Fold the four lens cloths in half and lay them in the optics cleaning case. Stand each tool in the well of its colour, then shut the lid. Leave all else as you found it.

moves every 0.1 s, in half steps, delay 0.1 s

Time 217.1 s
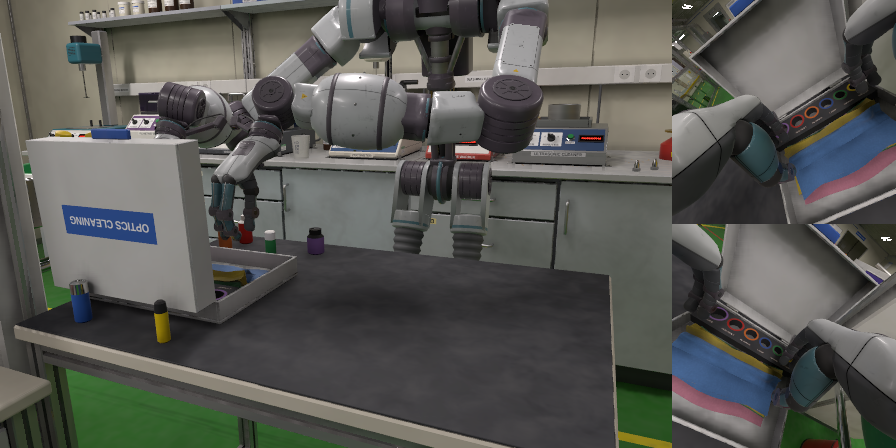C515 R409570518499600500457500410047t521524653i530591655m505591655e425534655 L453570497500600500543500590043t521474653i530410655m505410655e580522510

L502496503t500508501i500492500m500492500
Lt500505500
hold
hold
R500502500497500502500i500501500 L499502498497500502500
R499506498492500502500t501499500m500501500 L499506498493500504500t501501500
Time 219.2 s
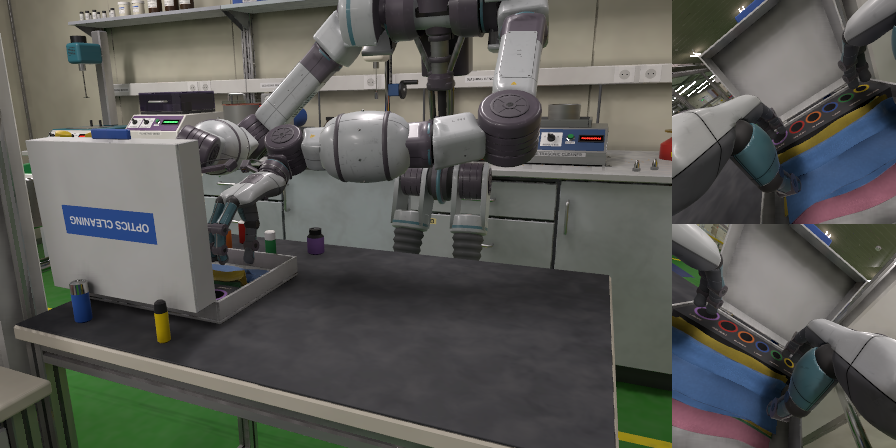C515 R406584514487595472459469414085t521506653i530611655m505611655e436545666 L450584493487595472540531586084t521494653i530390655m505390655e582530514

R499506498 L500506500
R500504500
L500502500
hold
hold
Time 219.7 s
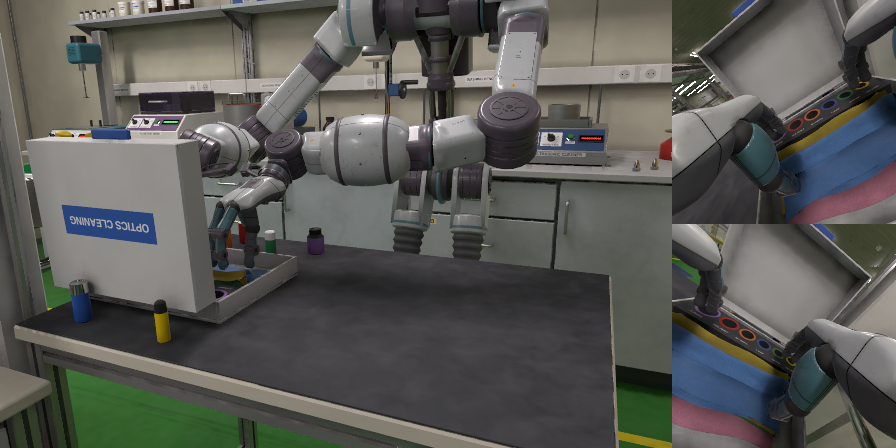C515 R406586514487595472459469414085t521506653i530611655m505611655e437546666 L450586493487595472540531586084t521494653i530390655m505390655e582530515

R499504498 L499502498
R499506498 L499506498
R499510498 L499510498
R499512498 L498512497
R500512496 L498510497
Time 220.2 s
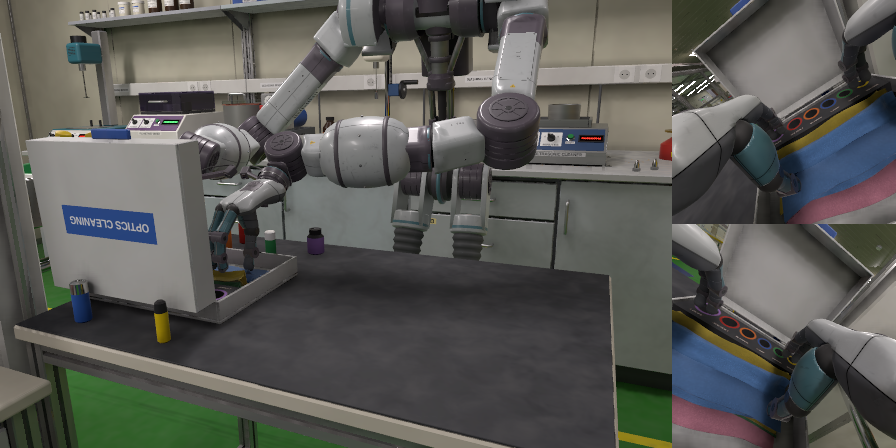C515 R406587514487595472459469414085t521506653i530611655m505611655e437546665 L450587493487595472540531586084t521494653i530390655m505390655e582531515

R499508494 L498508497
R497504495 L497504495
R496502493 L498502492
R496500489 L496500489
R495500487 L495500487
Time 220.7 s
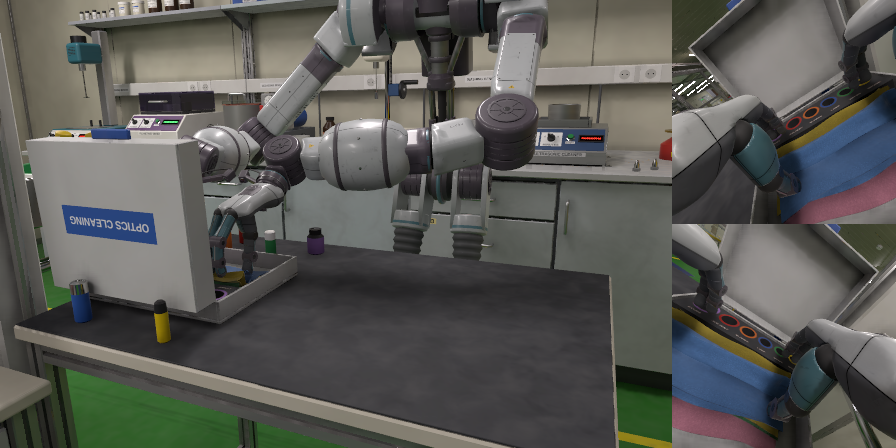C515 R405589512487595472459469414085t521505653i530611655m505611655e437547664 L449588491487595472540531586084t521494653i530390655m505390655e582531516

R495500487 L492500486e492490495
R494500485 L492500486
R493498483 L494498485t500501500
R494500485 L494500485
R495498487 L494500485
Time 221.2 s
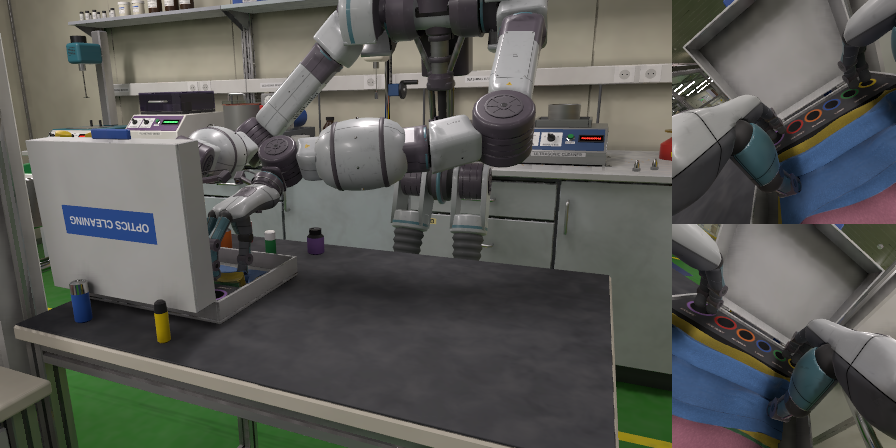C515 R403589508487595472459469414085t521505653i530611655m505611655e437547660 L447588487487595472540531586085t521495653i530390655m505390655e580530515

R492498486 L495500487t500499500
R492498486 L495498487t500499500
R494500485 L494498485
R494498485 L494498485
R495498487e494494490 L495498487
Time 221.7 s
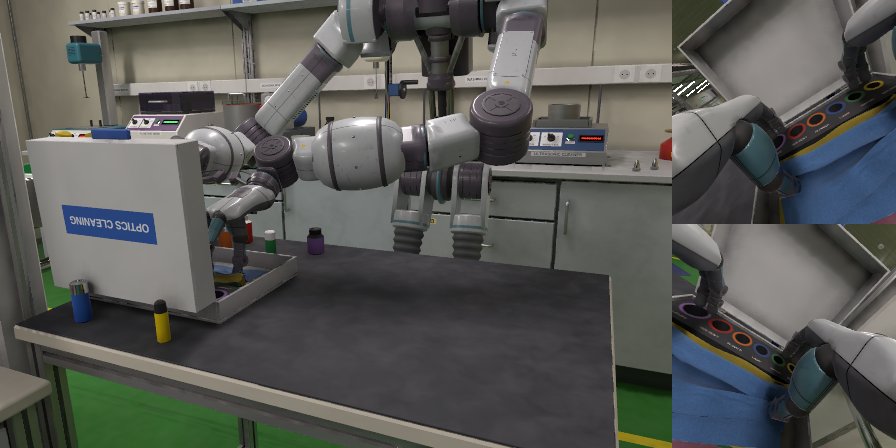C515 R402588504487595472459469414085t521505653i530611655m505611655e437547656 L446588483487595472540531586085t521495653i530390655m505390655e578529515

R495498491 L495496491
R497498495 L497498495
hold
hold
hold
R501500502
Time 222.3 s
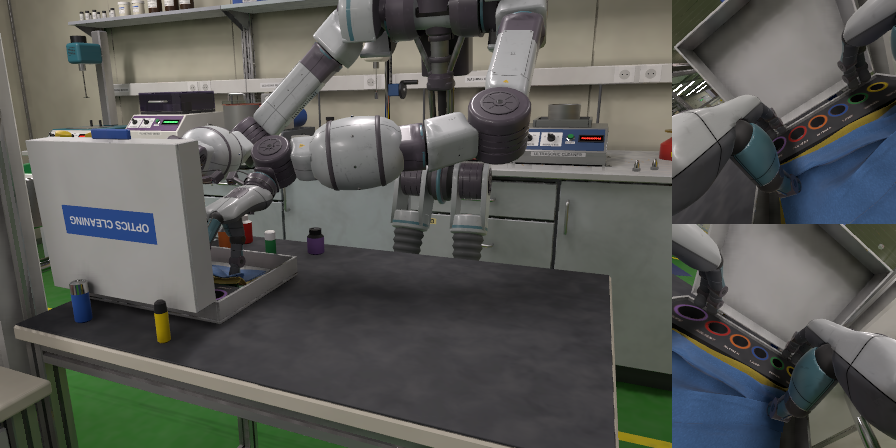C515 R401588503487595472459469414085t521505653i530611655m505611655e436546653 L445588482487595472540531586085t521495653i530390655m505390655e578528515

R500502504
R502502508
R504502511
R505502513
R505504513
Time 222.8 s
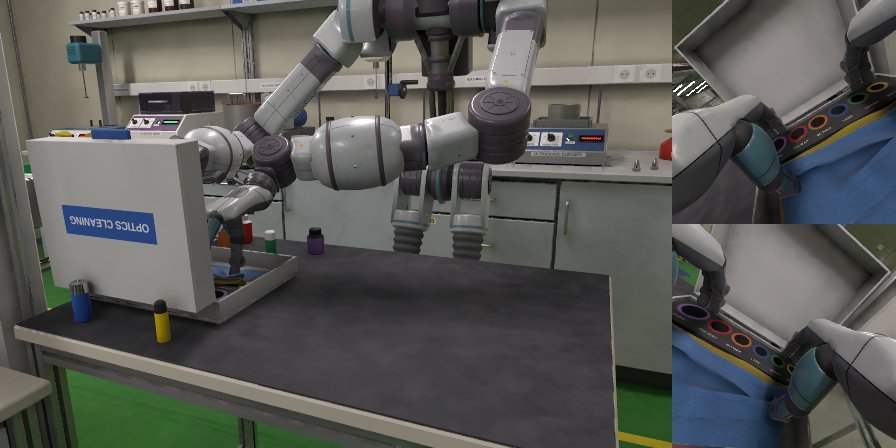C515 R402588504487595472459469414085t521505653i530611655m505611655e436546655 L445588482487595472540531586085t521495653i530390655m505390655e578528515

R505502513
R505502513
R507502512
R507502512
R506502510
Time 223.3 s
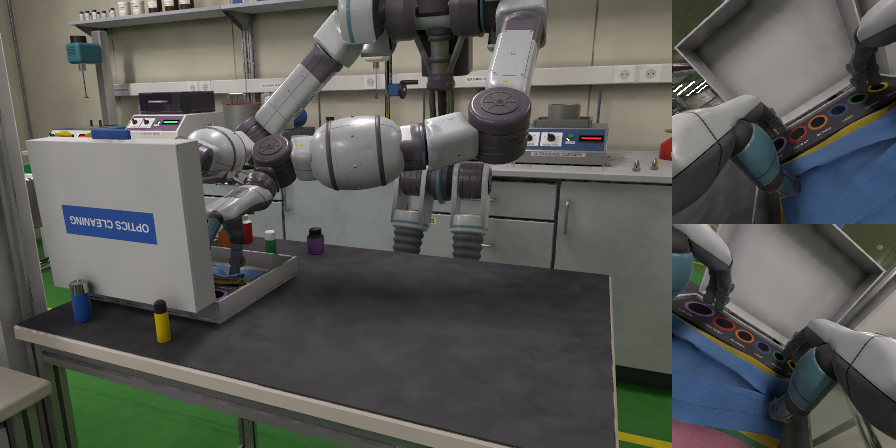C515 R403589508487595472459469414085t521505653i530611655m505611655e436546659 L445588482487595472540531586085t521495653i530390655m505390655e578528515

R504500511
R505502509
R504502507
hold
hold
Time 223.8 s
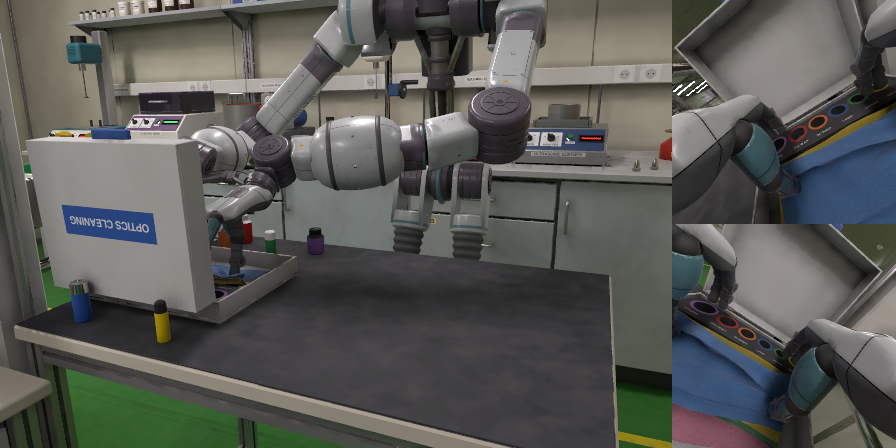C515 R405589510487595472459469414085t521505653i530611655m505611655e437546662 L445588482487595472540531586085t521495653i530390655m505390655e578528515

hold
R499500503
R500500504
R503500505
R504500507
R503500510t501500501
R503500510
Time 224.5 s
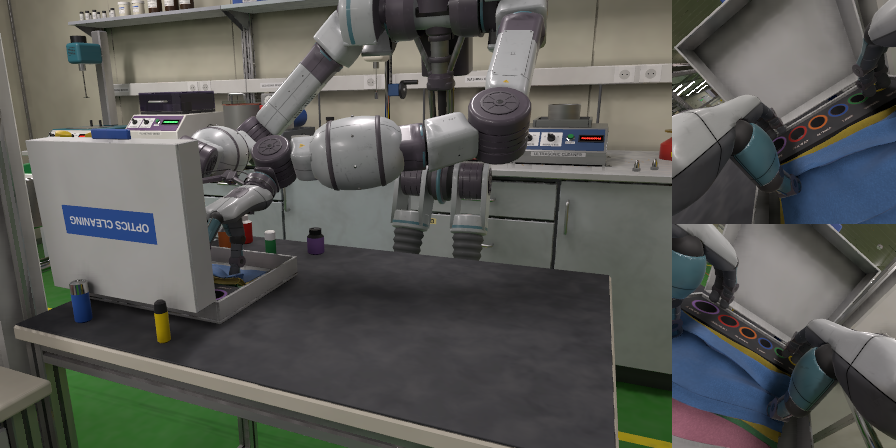C515 R405589511487595472459469414085t521505653i530611655m505611655e437546663 L445588482487595472540531586085t521495653i530390655m505390655e578528515

R504500507
R503500505t500499500
R502496503
R501492502
R500490500
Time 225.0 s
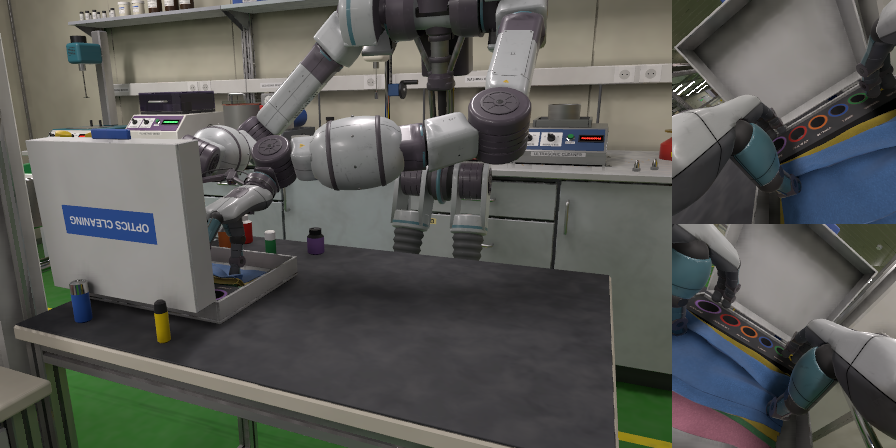C515 R406588513487595472459469414085t522506654i530611655m505611655e437546665 L445588482487595472540531586085t521495653i530390655m505390655e578528515

R499490498
R498494497
R497498495
R497500490
R495500487
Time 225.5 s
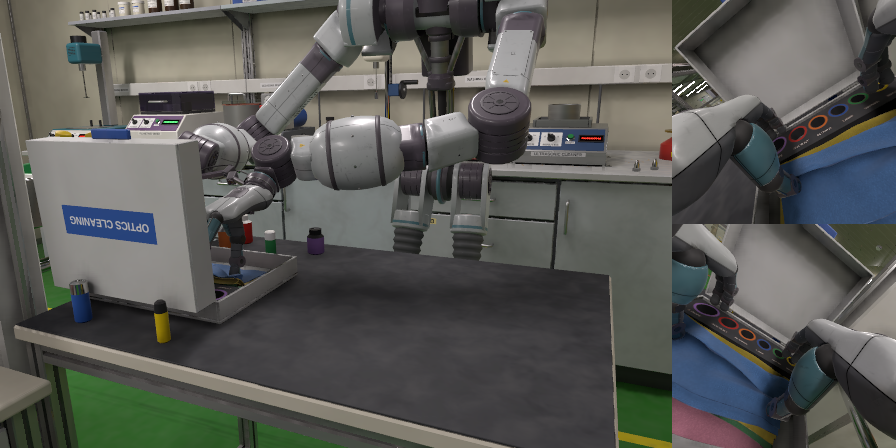C515 R405587513487595472459469414085t522505654i530611655m505611655e436545664 L445588482487595472540531586085t521495653i530390655m505390655e578528515

R494502485
R491500485
R493500483
R494500485
R494502485
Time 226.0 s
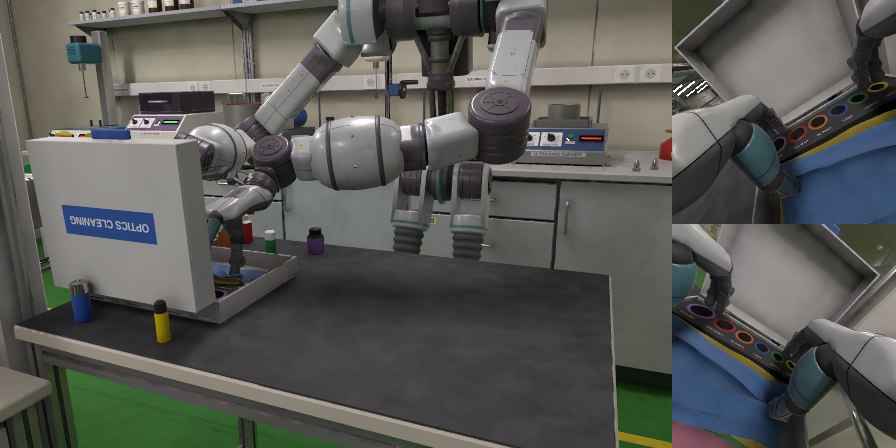C515 R404587509487595472459469414085t522505654i530611655m505611655e436546660 L445588482487595472540531586085t521495653i530390655m505390655e578528515

R494502485
R495502487
R494502490
R495502491
R496502493
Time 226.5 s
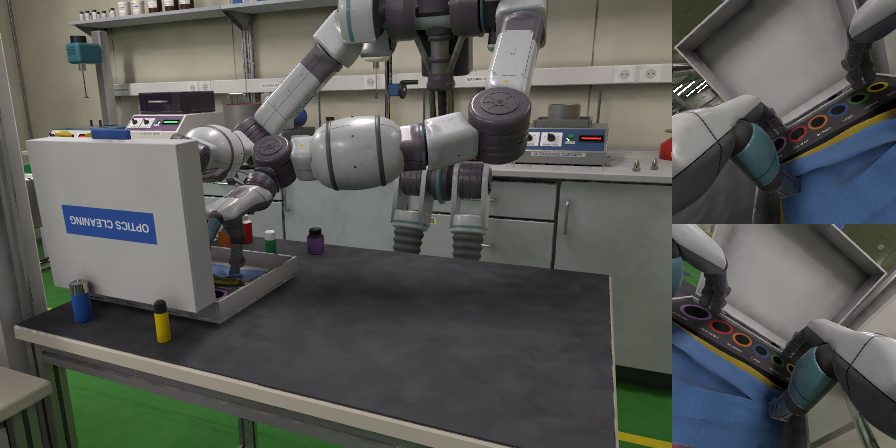C515 R402587505487595472459469414085t522505654i530611655m505611655e436546656 L445588482487595472540531586085t521495653i530390655m505390655e578528515

R498500497
hold
hold
R501500502
R503500505
R503502510
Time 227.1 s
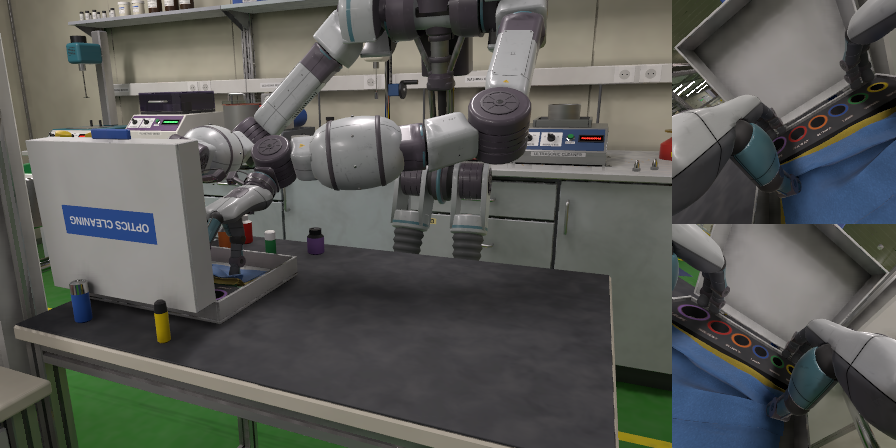C515 R402587504487595472459469414086t522505654i530611655m505611655e436546655 L445588482487595472540531586085t521495653i530390655m505390655e578528515

R505502513
R507502517
R508502518
R507504517
R508502514
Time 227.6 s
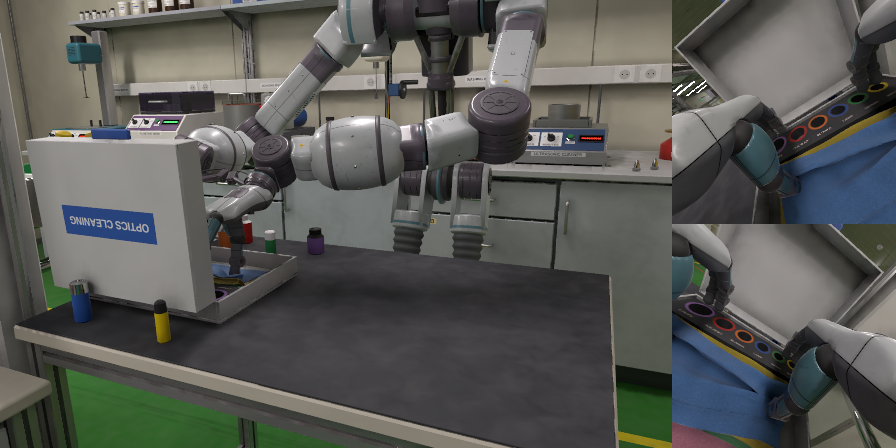C515 R403588509487595472459469414086t522505654i530611655m505611655e436546659 L445588482487595472540531586085t521495653i530390655m505390655e578528515

R507500512
R505502513
R505502513
R507502512
R506502510
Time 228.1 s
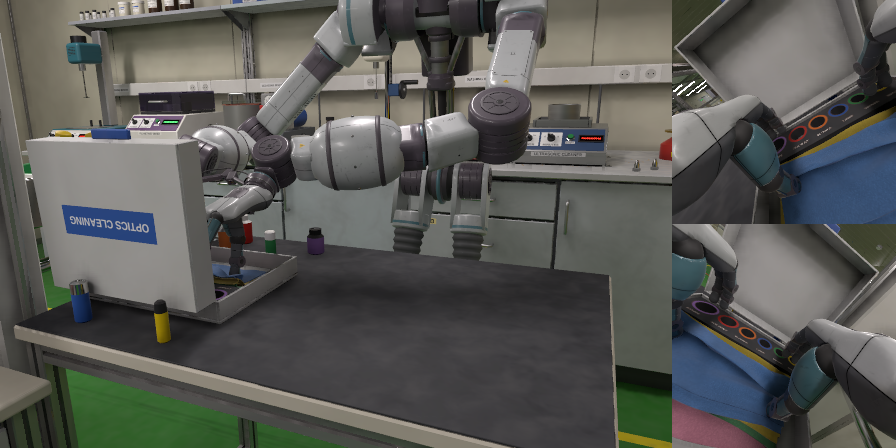C515 R405588512487595472459469414086t522505654i530611655m505611655e437546663 L445588482487595472540531586085t521495653i530390655m505390655e578528515

R504504511
R502502508
R503500505
R501498502t499500499
R500496500t499499499i500501500m501501500
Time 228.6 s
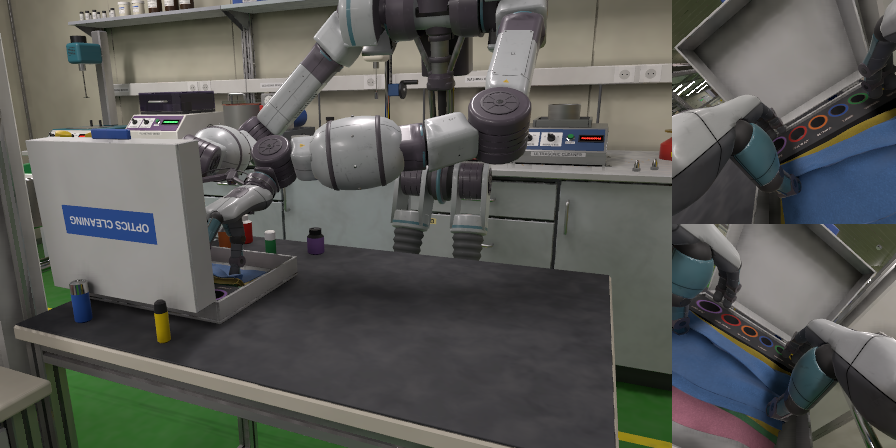C515 R406589514487595472459469414085t522505654i530611655m505611655e437546666 L445588482487595472540531586085t521495653i530390655m505390655e578528515

R500490500
R500488500t500498500i500502500m500502500
R500486500m500501500
R500484500
R500482500t500499500m500501500
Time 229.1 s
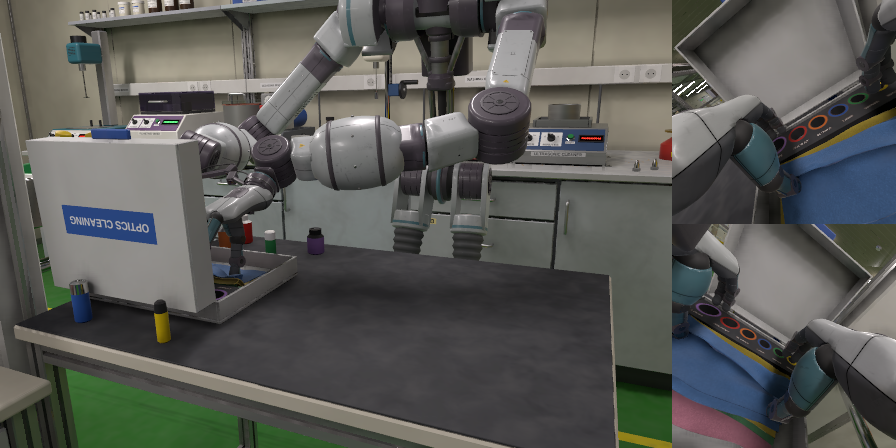C515 R406586514487595472459469414089t521503653i530612655m506612655e437546666 L445588482487595472540531586085t521495653i530390655m505390655e578528515

R500484500i500501500
R500488500t500499500i500502500m500502500
R500492500
R500496500
R500498500
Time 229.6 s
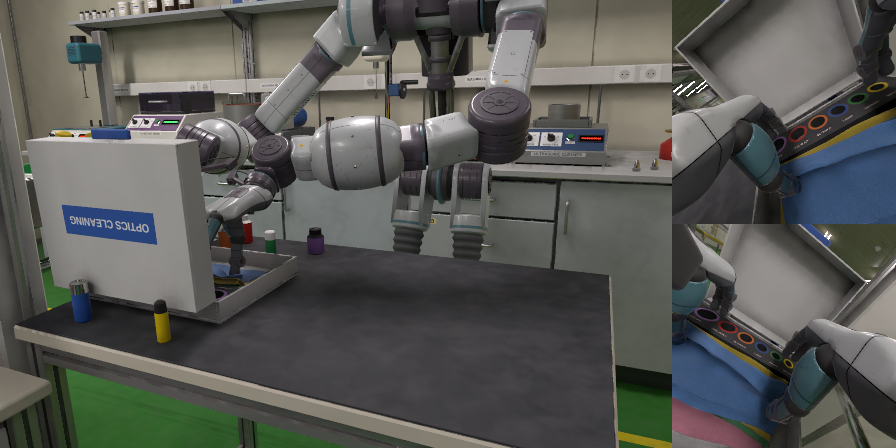C515 R406583514487595472459469414091t521502653i530614655m506614655e436544666 L445588482487595472540531586085t521495653i530390655m505390655e578528515

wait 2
L499500498
L497498495
L496498493
L495498491
L497496490
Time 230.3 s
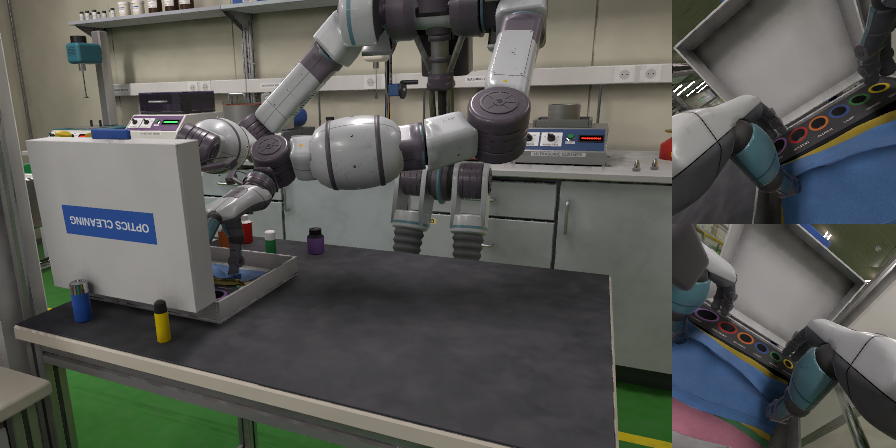C515 R406582514487595472459469414092t521502653i530614655m506614655e435544666 L444587481487595472540531586085t521495653i530390655m505390655e577528515

L496494489
L495496487
L494498490e492490495
L494496490
L494496490
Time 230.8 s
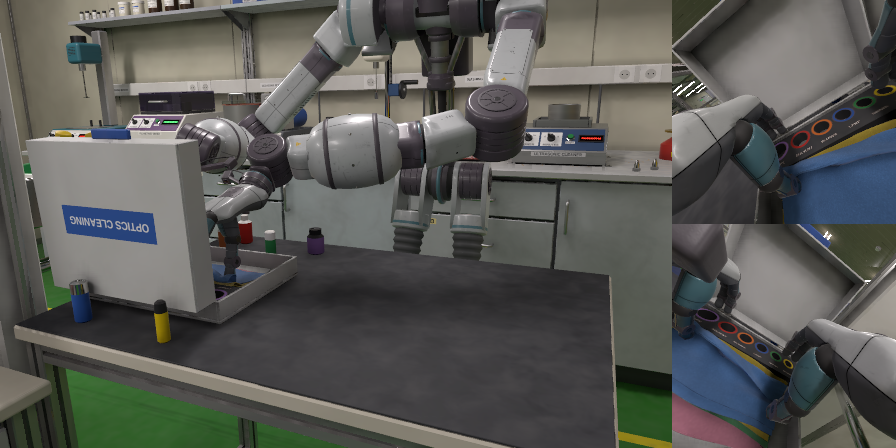C515 R406582514487595472459469414092t521502653i530614655m506614655e435544666 L443587478487595472540531586085t521495653i530390655m505390655e576526514

L496496489
L496494489
L496494489
L496496489
L497496490
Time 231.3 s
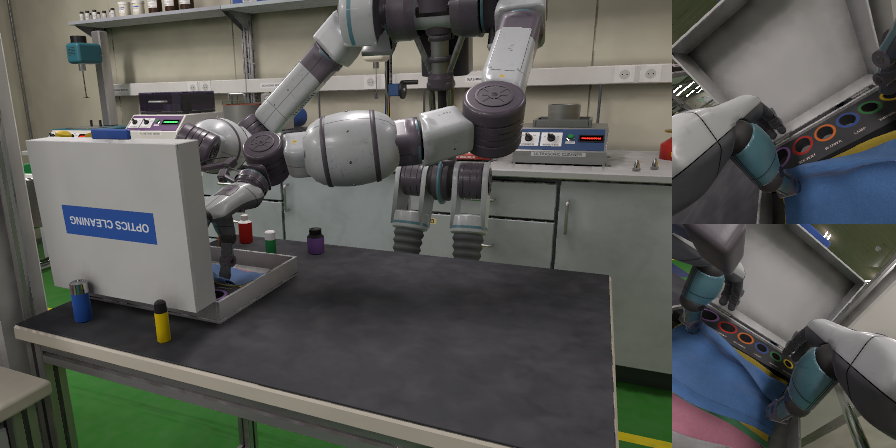C515 R406582514487595472459469414092t521502653i530614655m506614655e435544666 L441585475487595472540531586085t521495653i530390655m505390655e574525514

hold
L499500498
hold
hold
hold
R499500494
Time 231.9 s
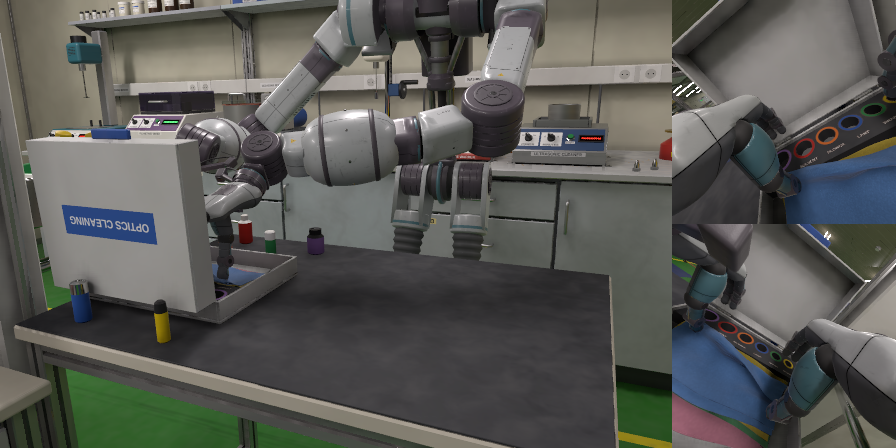C515 R406582514487595472459469414092t521502653i530614655m506614655e435544666 L441585474487595472540531586085t521495653i530390655m505390655e574525514

R496500489
R493500481
R493502476
R491502473
R492500475
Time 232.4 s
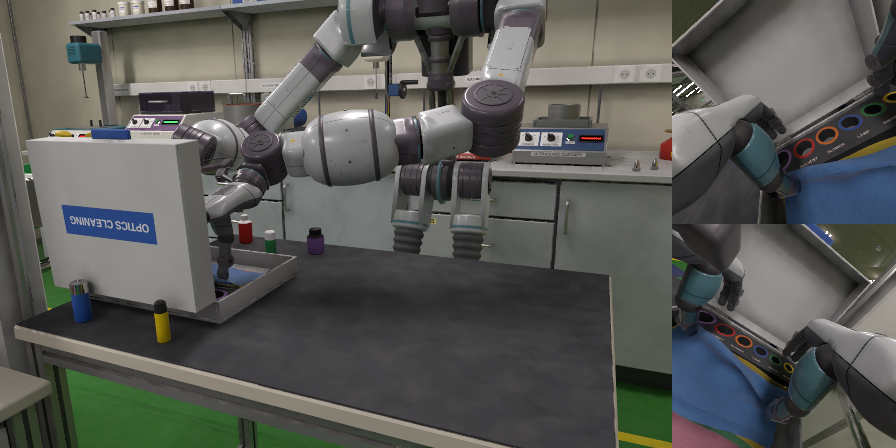C515 R405582510487595472459469414092t521502653i530614655m506614655e435545662 L441585474487595472540531586085t521495653i530390655m505390655e574525514

R494500478
R494502482
R497506488
R499510494
R501516497
